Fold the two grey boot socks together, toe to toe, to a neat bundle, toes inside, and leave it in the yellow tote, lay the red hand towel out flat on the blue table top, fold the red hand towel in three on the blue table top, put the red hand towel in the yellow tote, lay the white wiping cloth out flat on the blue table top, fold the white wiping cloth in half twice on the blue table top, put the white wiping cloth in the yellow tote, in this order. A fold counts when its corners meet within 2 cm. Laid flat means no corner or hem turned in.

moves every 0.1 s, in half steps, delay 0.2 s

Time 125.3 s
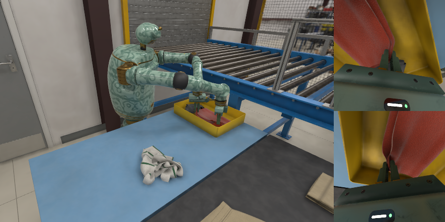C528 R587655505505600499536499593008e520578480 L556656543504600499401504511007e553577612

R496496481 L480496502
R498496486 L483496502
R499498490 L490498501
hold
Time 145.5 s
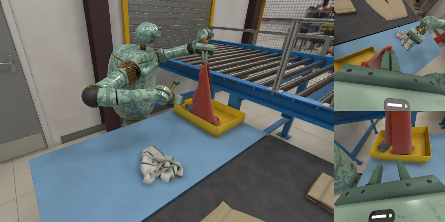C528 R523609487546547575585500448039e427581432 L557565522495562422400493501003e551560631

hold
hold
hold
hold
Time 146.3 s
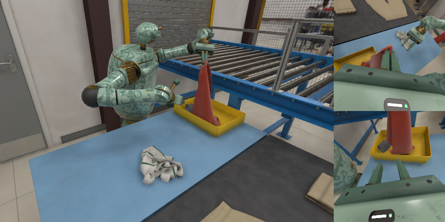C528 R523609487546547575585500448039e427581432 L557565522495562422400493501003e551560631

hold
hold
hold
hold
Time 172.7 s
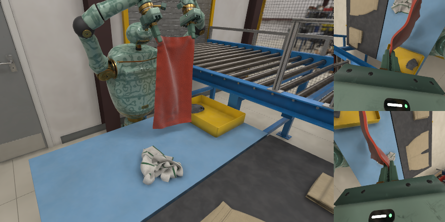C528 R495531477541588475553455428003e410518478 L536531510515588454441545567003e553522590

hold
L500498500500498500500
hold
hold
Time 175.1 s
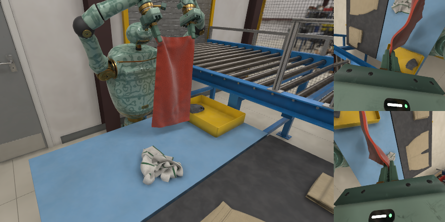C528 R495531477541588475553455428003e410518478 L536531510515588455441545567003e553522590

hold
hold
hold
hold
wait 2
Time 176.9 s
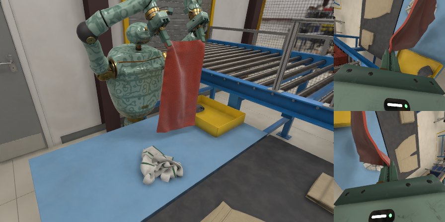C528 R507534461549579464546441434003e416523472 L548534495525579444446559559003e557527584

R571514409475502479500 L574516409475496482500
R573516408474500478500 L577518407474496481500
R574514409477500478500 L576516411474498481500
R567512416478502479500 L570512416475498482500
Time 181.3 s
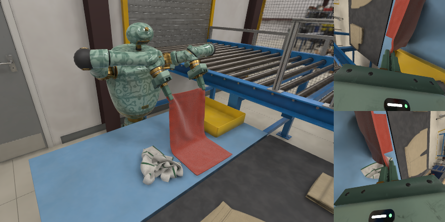C528 R508596457546580461548441435003e415548455 L552596493529580448446559561003e574555583

R445592567523500525500 L444592569529500517500
R445592567522500523500e513528491 L445592567528500518500
R445590567522500523500e517532492 L446592569528500518500
R445588567522500523500 L448588567528502515500
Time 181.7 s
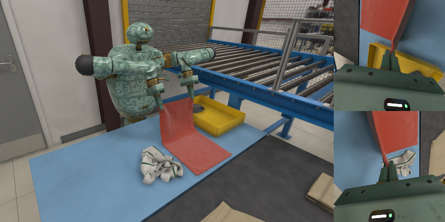C528 R496617472530592475557462427003e417555453 L540617508518592466441538571003e575561583

R447586566522498523500 L448586565526502514500
R448582562520498522500 L450584560525500515500
R454574556518500519500 L454576556524500514500
R460566551516500518500 L460566551521500514500
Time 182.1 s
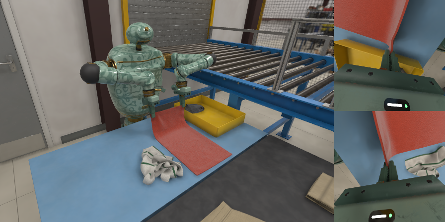C528 R484637487513599490562484423003e421563451 L528637523507599485438516577003e576571580

R464558544514500515500 L464556544517500512500
R469550537512500513500 L470550538514500509500
R475538529510500510500 L476540530512500508500
R481530523507500507500 L481530523511500506500
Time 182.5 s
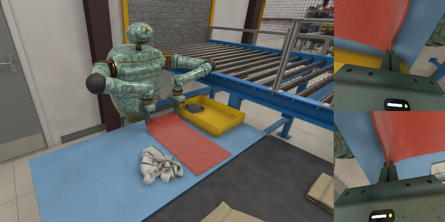C528 R475652498500600502563502422003e426574450 L519652534497600501437497578003e576582577

R487520518505500506500 L485520516
R490512512507500505515 L491514514506500503515
R485506511508500506500 L494506517508500506500
R480500511510500507518 L495500521511500509523
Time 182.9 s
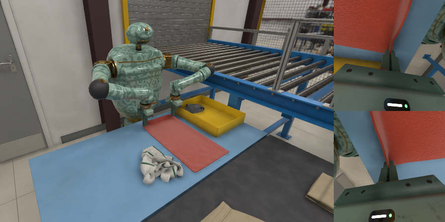C528 R471660504493599509562511423005e427581450 L514660540493599509437488577003e575588576

R477496510511500509500 L495496524512500510500
R478498509512500510500 L493496522511500509500
R487498507 L497498514505500506500
hold
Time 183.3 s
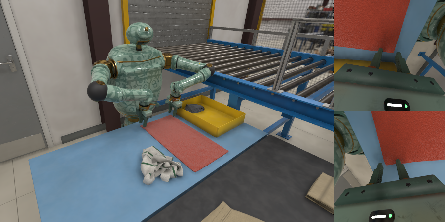C528 R467660506488598515562520424036e425582450 L513660544487598516438479576036e576589578

hold
R500500500
hold
hold
R500502500 L500502500
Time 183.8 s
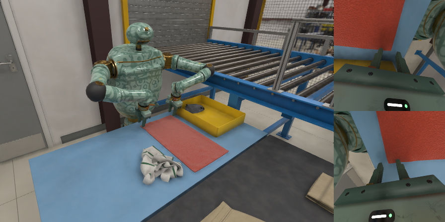C528 R465660507485597518561524424036e424583450 L513660545484597519439476575036e576589579

hold
R500502500
R500500500
hold
hold
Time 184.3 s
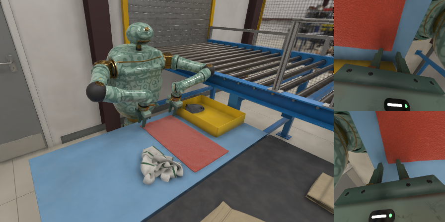C528 R466661506485597518561524424036e424583450 L513661545484597519439476575036e576589579

R499498501497474491500 L500500500490528498500
R498498504494446481503 L499500499480556496503
R500498508491432478500 L499500499476572495500
R500496508488426478500 L499500499475580493500
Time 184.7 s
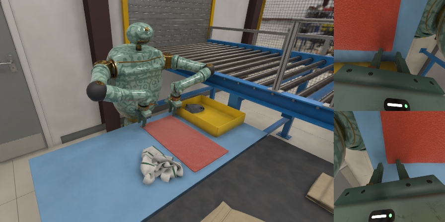C528 R466661506487598515572519434037e425582450 L513661545488598516451480585037e576589579

R500496506488430481500 L499500499481572491500
R498498504489444485500 L499498499486558491500
R500498503493470493500 L499498499492532494500
hold
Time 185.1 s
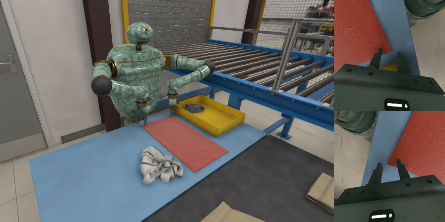C528 R466660508498600502598502479039e430576451 L513661545499600503503497600039e575583575

L500500500500500500500
R499500501
R499502501 L497500500
R501512499 L493510498
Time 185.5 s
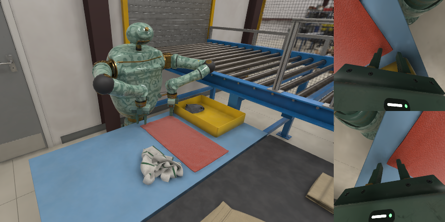C528 R466660508500600500599500487039e432574452 L513661545500600500513500599039e574581573

R503522494 L489522497
R502526496 L492526497
R500524500 L497522500
R499516501 L500518503
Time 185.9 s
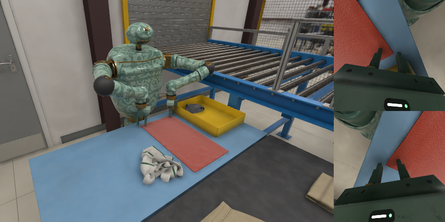C528 R466664507500600500599500487039e433576452 L511664544500600500512500599039e573583571

R499510501 L500512503
R499506501 L500508503
R500506500503500503487 L499506501504500502487
R503504500 L499506499
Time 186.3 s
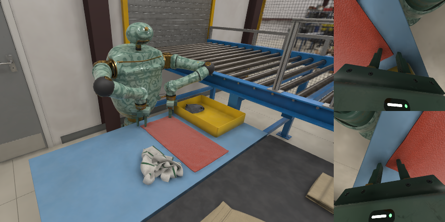C528 R466664507501600499599499487039e433578452 L511664544500600499512501599039e573584571

R506504500500500503475 L499504496503500500475
R506504500 L500504494
R506504497500500503493 L500504494503500500493
R509504497501500501494 L500504492501500499494
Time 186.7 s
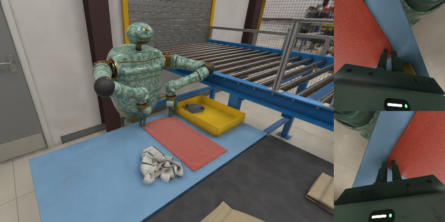C528 R467664508501600500599499487013e433578452 L511664543500600500512501599013e573584570

R507504499501500501495 L499504493
R504504499 L500504494500500500500
L501504499
hold
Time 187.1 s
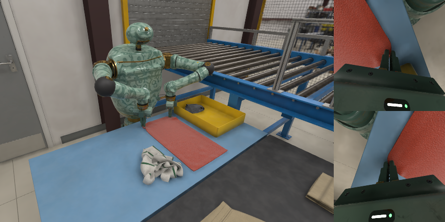C528 R469664507500600501599500487004e434577452 L510664541500600500512500599005e572584569

hold
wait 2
R518476478500518500500 L519476480500482500500
R536444456497538500500 L536444456500462500500
R546424444497548500500 L545422442500450500495
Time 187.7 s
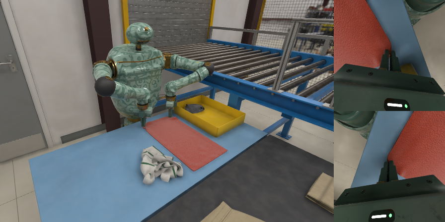C528 R469664507500600501599500487002e434577452 L510664541500600500513500599006e572584569

R549414438500554500500 L549414438500444500500
R552410435500558500500 L552410435500444500500
R555414433497560500500 L555412433500442500500
R558426427497564500500 L558424427500436500500
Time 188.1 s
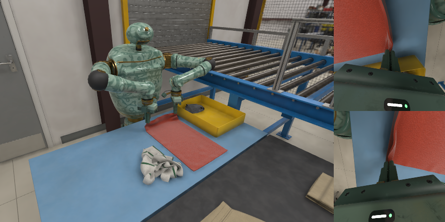C528 R478649495500600500589500454002e427568451 L520649529500600500477500597003e575576573

R562446423500570500500 L562446420500430500500
R565492420499572499500 L565494418499426499500
R565540420497572500500 L564540419499426496500
R562570423497570500500 L562570423499430499500
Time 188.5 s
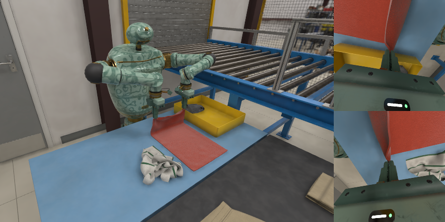C528 R491632479500600501556501417002e426562452 L533633513499600501434499575003e573569572

R557580429497564497500 L559580429499436499500
R549578438497552497500 L552578438497448497500
R542568448497538497500 L543568446496462496500
R534554460496520498500 L533556459497480497500
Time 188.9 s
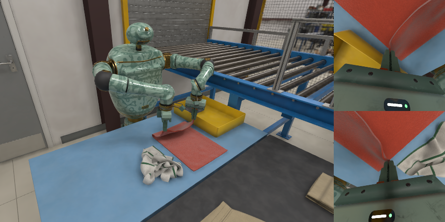C528 R505645462499600501506501400002e435572453 L547646496499600502405498530003e569578563

R525542471 L524542470499494499500
R518532478499500499500 L519532477
R513524482499500499520 L516524482499500499520
R506512483 L515512489
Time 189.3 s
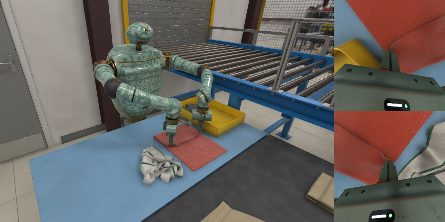C528 R512657452499600500488500401002e443581456 L555658486499600501401499512003e564586556

R501502483499500499518 L516502496499502499530
R499498484 L516498499
R496498487 L513498499
R497498494 L507498499
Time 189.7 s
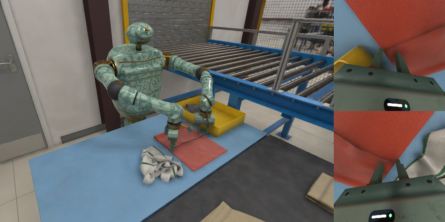C528 R514660448500600500487500401037e445584457 L559661483500600501401499512037e562588553

hold
R500498500
hold
R501496499 L501494499
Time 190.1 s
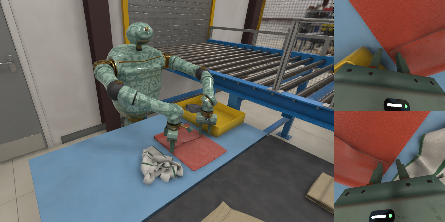C528 R514660446500600500487500401037e445584457 L561661483500600500401500513037e562588553

R509474489499500493500 L508472488493500501500
R522456474499500484500 L518454472484500501500
R544472451497500470500 L535470446473500503500
R562498432496498457500 L548496423462500506500
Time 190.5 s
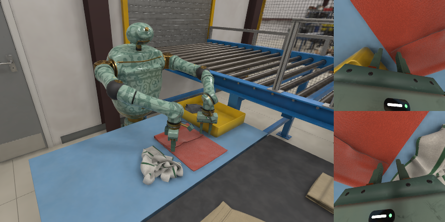C528 R516656444504600499487500401037e445583457 L562657481499600497401500513037e562587553

R561510430495498459500 L548510423462500506500
R549508444496500466500 L542508439467500503500
R528502471497500479500 L522504468479500501500
L507500490
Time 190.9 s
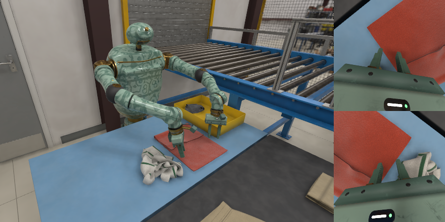C528 R527656430531595496488500401037e444587457 L572656466496596472401499513037e560591552

R500500500 L501498499
hold
hold
B502500500
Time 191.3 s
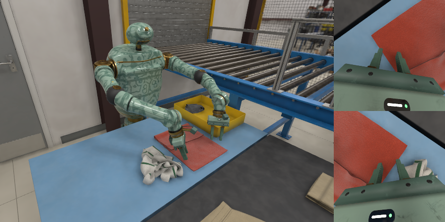C528 R530656428537593495488500401037e444590457 L574656463496594466401500513037e559593551

B505500500
B508500500
B511500500
B514500500
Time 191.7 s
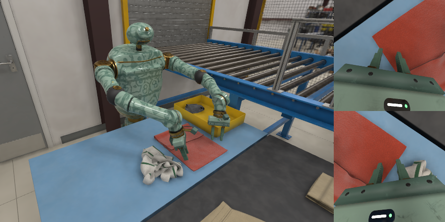C528 R531656427537593495488500401037e444590456 L575656462496594466401500513037e560593550

B516500500
B517500500
B516500500
B516500500
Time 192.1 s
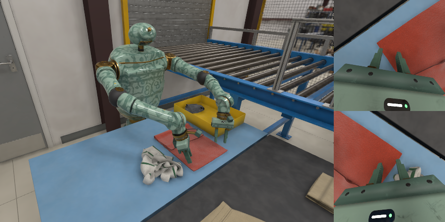C528 R535656422537593495488500401037e448590452 L579656457496594466401500513037e564593546

L499498501 B515500500
B512500500
B509500500
B507500500
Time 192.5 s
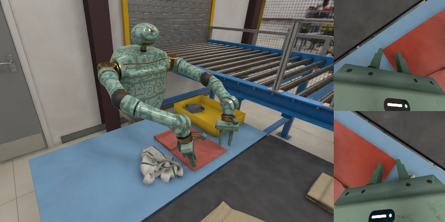C528 R539656416537593495488500401037e453590446 L583656452496594466401500513037e568593540

hold
hold
hold
hold
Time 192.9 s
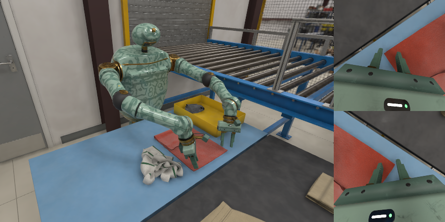C528 R541656415537593495488500401037e454590444 L585657450496594466401500513037e570593538

hold
R500500500 L500500500
R499518496 L503520500
R500544492 L506544497
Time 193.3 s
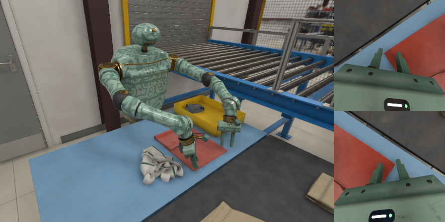C528 R540656415537593495488500401037e454590444 L585656450496594466401500513037e570593538

R502546490501502499500 L506548497
R502532496 L503534500
R499518501 L499520501
R497514500499500501500
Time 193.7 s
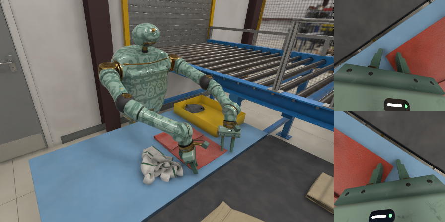C528 R541663413537593496487501401037e457595446 L586665449495594466401500513037e567597536

R497512500 L500514500
R497510500500500503488 L500512500501500499488
R499510501 L496510501
R500508506499500501476 L496508501501500499485
